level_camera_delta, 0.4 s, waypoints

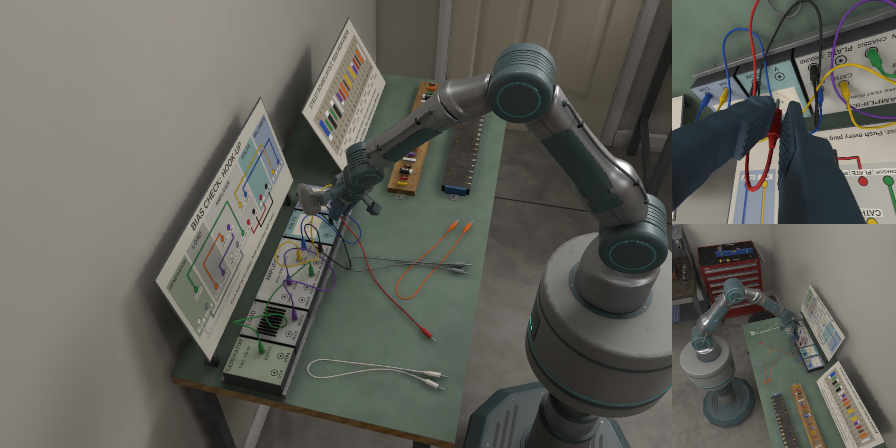R -57 1145 1102, -29 90 31, -78 -4 -62, 10. Base. Camera 1328, -4 73 68, 100 5 0

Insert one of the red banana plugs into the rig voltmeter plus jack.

R485573510498499500490
